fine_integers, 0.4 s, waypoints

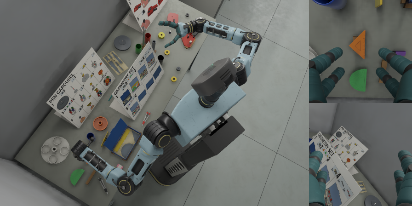R 521 -197 393, 35 93 -8, 86 -29 41, 112, tips 19 -66 131, 19 66 131, -19 66 131, -19 -66 131. L 278 533 103, 1 0 -100, -92 -38 -1, 54, tips 19 35 131, 19 -35 131, -19 -35 131, -19 35 131. Base. Camera -39 460 1560, 21 -28 -93, -62 -78 9
52094,-19727,39314,-13632,-14532,-16951,11170,1858,-6584,13116,1857,6571,13121,-1857,6571,13121,-1857,-6568,13122,27797,53267,10254,-26035,17418,-99,5378,1853,3497,13102,1857,-3501,13092,-1857,-3488,13090,-1857,3470,13123,0,0,0

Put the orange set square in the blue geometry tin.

52055,-19764,39319,-13611,-14519,-16964,11170,1858,-6583,13117,1857,6567,13123,-1857,6567,13123,-1857,-6567,13123,28014,54443,9105,-26079,17384,-66,5426,1853,3529,13098,1857,-3539,13072,-1857,-3522,13070,-1857,3552,13095,-19,23,-1
